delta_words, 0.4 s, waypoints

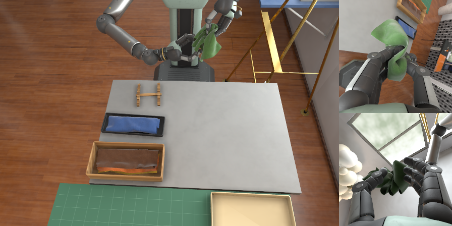R 99 786 861, 94 -33 -6, -10 -45 89, 35, tips 0 -27 145, 23 25 147, 0 25 147, -23 25 147. L 146 697 839, -49 79 -36, -82 -56 -13, 0, tips 0 7 144, 23 7 143, 0 -8 150, -23 4 143. Base. Camera 1870, -3 84 54, 100 4 0

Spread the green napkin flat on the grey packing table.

R right 0 close 13t500507500i500493500m500493500r500493500 L near 1t500486492i500501500m500516493r500501500 B500500500
